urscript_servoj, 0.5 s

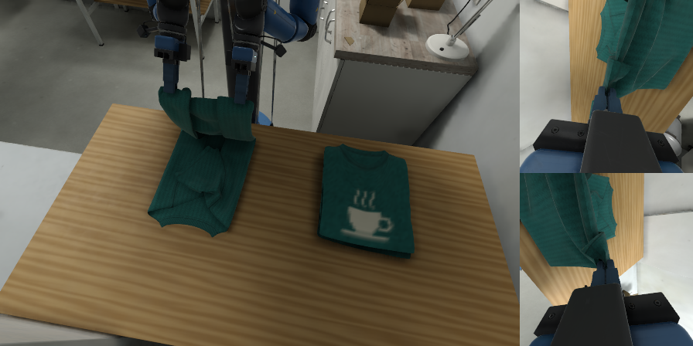R joints -36 -11 141 -22 -95 -64, 416 -76 263, 64 0 -77, 77 1 64, 6. L joints -28 -14 144 -18 -93 -68, 413 118 263, 64 1 -77, -77 -2 -64, 7. Torso joints 737. Base. Camera 933 253 787, -50 -7 -86, -19 98 3
servoj([-0.6271, -0.1848, 2.4563, -0.3844, -1.6661, -1.1136]) # right
rq_move(240) # right
servoj([-0.4910, -0.2513, 2.5143, -0.3219, -1.6297, -1.1845]) # left
rq_move(237) # left
set_torso([0.737])
set_base([0.000, 0.000, 0.0000])

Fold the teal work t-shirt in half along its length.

servoj([-0.6340, -0.1877, 2.4617, -0.3902, -1.6686, -1.1103]) # right
rq_move(236) # right
servoj([-0.4939, -0.2572, 2.5203, -0.3243, -1.6277, -1.1821]) # left
set_base([0.070, 0.001, 0.0015])
